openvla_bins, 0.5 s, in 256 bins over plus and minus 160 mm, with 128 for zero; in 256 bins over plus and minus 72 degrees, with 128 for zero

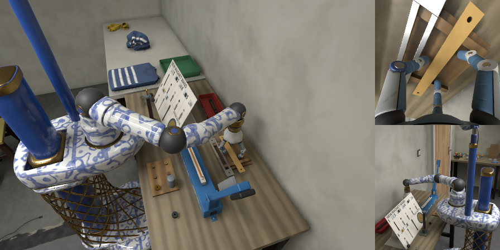R 214 124 1091, 3 72 69, 95 -22 20, 73, tips 0 -28 147, 45 26 147, -45 26 147. Base. Camera 1642, -2 -72 -69

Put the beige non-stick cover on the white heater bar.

128 130 130 127 128 128 130 128 128 128 128 128 128 128 128 128 128 128 128
